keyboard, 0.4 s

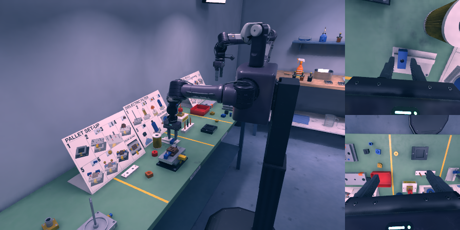R 332 387 1593, 0 100 0, -43 0 -90, 110. L -11 722 1304, 0 100 0, -89 0 45, 36. Base. Camera 766, -1 39 92, 100 2 0

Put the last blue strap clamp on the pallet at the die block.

L> f11
